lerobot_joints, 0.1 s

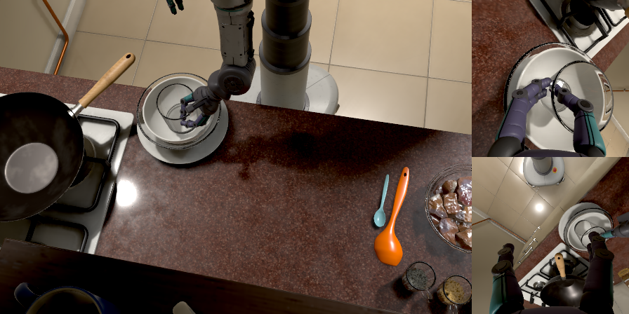R joints 141 -10 47 76 -23 -71 -38, 323 41 263, 0 0 -100, 0 100 0, 83, tips 0 -50 96, 8 49 97, -8 49 97. L joints 125 -1 -17 112 129 -40 -32, 407 209 101, 62 -24 -75, 0 -95 30, 0, tips 0 6 95, 8 -4 97, -8 -7 97. Torso joints 414. Camera 531 677 1034, -16 -34 -93, -83 56 -6
{"right_j1.pos": 140.8, "right_j2.pos": -10.2, "right_j3.pos": 47.0, "right_j4.pos": 75.9, "right_j5.pos": -22.9, "right_j6.pos": -70.7, "right_j7.pos": -38.3, "right_grip.pos": 100, "right_thumb_x.pos": 0.0, "right_thumb_y.pos": -49.8, "right_thumb_z.pos": 96.1, "right_index_x.pos": 7.6, "right_index_y.pos": 49.0, "right_index_z.pos": 96.9, "right_middle_x.pos": -7.6, "right_middle_y.pos": 49.0, "right_middle_z.pos": 96.9, "left_j1.pos": 124.8, "left_j2.pos": -1.2, "left_j3.pos": -16.7, "left_j4.pos": 112.0, "left_j5.pos": 128.6, "left_j6.pos": -39.9, "left_j7.pos": -32.2, "left_grip.pos": 0, "left_thumb_x.pos": 0.0, "left_thumb_y.pos": 6.1, "left_thumb_z.pos": 95.3, "left_index_x.pos": 7.6, "left_index_y.pos": -3.7, "left_index_z.pos": 96.9, "left_middle_x.pos": -7.6, "left_middle_y.pos": -7.3, "left_middle_z.pos": 97.1, "t1.pos": 414.2}

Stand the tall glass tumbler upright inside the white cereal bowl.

{"right_j1.pos": 140.9, "right_j2.pos": -10.2, "right_j3.pos": 47.0, "right_j4.pos": 76.0, "right_j5.pos": -22.9, "right_j6.pos": -70.7, "right_j7.pos": -38.3, "right_grip.pos": 100, "right_thumb_x.pos": 0.0, "right_thumb_y.pos": -49.8, "right_thumb_z.pos": 96.1, "right_index_x.pos": 7.6, "right_index_y.pos": 49.0, "right_index_z.pos": 96.9, "right_middle_x.pos": -7.6, "right_middle_y.pos": 49.0, "right_middle_z.pos": 96.9, "left_j1.pos": 125.3, "left_j2.pos": -1.3, "left_j3.pos": -16.6, "left_j4.pos": 112.4, "left_j5.pos": 128.3, "left_j6.pos": -39.8, "left_j7.pos": -31.9, "left_grip.pos": 8, "left_thumb_x.pos": 0.0, "left_thumb_y.pos": 11.7, "left_thumb_z.pos": 95.2, "left_index_x.pos": 7.6, "left_index_y.pos": -9.2, "left_index_z.pos": 95.9, "left_middle_x.pos": -7.6, "left_middle_y.pos": -11.3, "left_middle_z.pos": 96.1, "t1.pos": 414.2}
